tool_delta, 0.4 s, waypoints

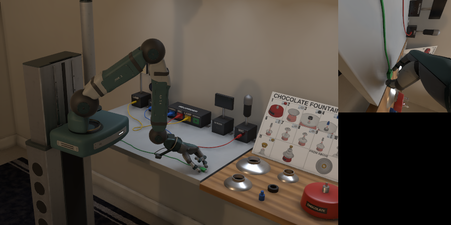R 149 930 1717, 58 66 -48, 65 -2 76, 19, tips 15 23 124, 15 71 126, 6 44 75. Base. Camera 946, 0 37 93, 100 -1 0

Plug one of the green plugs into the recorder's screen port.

R502500503500500500501t500500500i500500500m500500500
